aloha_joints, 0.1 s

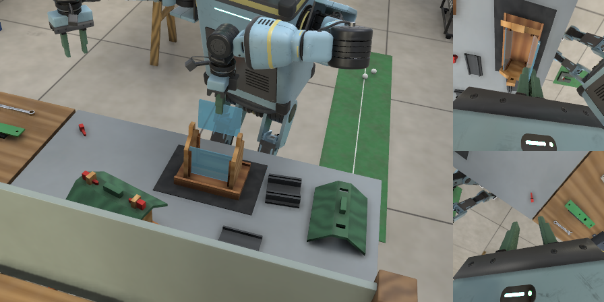R joints 102 56 -62 98 -88 115 -23, 464 -346 302, 1 1 -100, 91 -42 0, 40. L joints 130 30 -105 116 -71 79 6, 378 98 234, 0 1 -100, -97 -25 0, 2. Torso joints 489. Base. Camera 1330 632 1022, -67 -35 -65, -51 86 6
[2.265, 0.517, -1.841, 2.027, -1.242, 1.382, 0.108, 0.02, 1.783, 0.971, -1.091, 1.706, -1.528, 2.008, -0.395, 0.36, 0.489, 0.000, 0.000, 0.000]

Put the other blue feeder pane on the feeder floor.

[2.255, 0.519, -1.847, 2.033, -1.255, 1.374, 0.116, 0.00, 1.783, 0.971, -1.091, 1.706, -1.528, 2.008, -0.395, 0.36, 0.489, 0.000, 0.000, 0.000]
